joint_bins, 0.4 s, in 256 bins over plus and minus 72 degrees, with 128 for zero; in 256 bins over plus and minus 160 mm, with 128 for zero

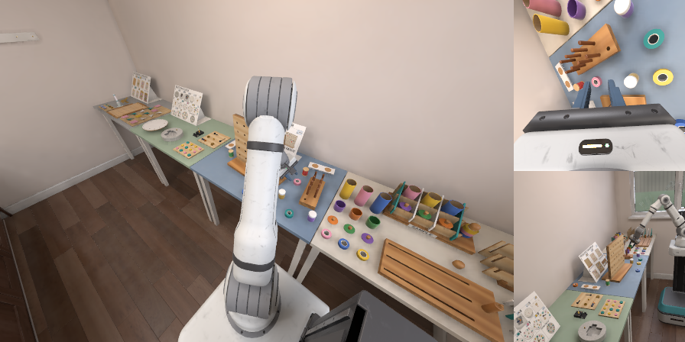R joints 61 28 117 -61 32 9, 229 -510 191, -26 -47 -84, 23 82 -53, 32. Torso joints 553. Base. Head -51 42. Camera -24 85 790, 47 -57 -67, -78 -63 0

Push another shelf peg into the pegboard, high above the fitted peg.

154 137 103 195 138 44 74 128 128 128 128 128 128
